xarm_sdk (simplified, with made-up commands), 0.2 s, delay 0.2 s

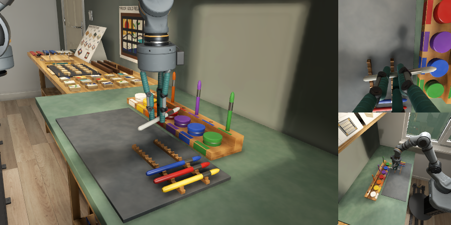R 553 -153 895, 6 -1 -100, 75 66 4, 19. Base. Camera 183 -732 1158, 54 77 -34, 83 -56 5
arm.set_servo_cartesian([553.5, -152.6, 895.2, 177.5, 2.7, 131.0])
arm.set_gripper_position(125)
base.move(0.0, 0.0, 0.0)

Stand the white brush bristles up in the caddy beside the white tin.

arm.set_servo_cartesian([590.2, -54.8, 907.0, 166.0, 7.3, 133.7])
arm.set_gripper_position(0)
